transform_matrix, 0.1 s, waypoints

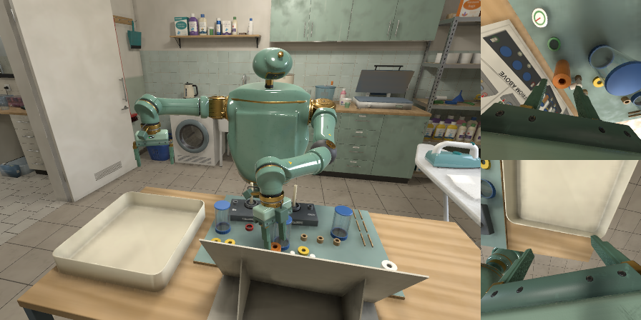R 424 -385 1092, 1 0 -100, 41 -91 1, 110. L 625 95 972, 11 14 -98, -77 64 0, 52. Base. Camera 1211 116 1479, -90 -19 -40, -21 98 0
right matrix: 0.911 0.412 0.012 0.424 0.412 -0.911 -0.004 -0.385 0.009 0.009 -1.000 1.092; gripper: 0.110
left matrix: -0.629 -0.769 0.114 0.625 -0.757 0.639 0.136 0.095 -0.177 -0.001 -0.984 0.972; gripper: 0.052
base: 0.000 0.000 0.000

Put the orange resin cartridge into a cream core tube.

right matrix: 0.911 0.412 0.012 0.425 0.412 -0.911 -0.004 -0.385 0.009 0.009 -1.000 1.092
left matrix: -0.621 -0.776 0.112 0.625 -0.765 0.631 0.130 0.095 -0.171 -0.005 -0.985 0.956
base: 0.000 0.000 -0.001
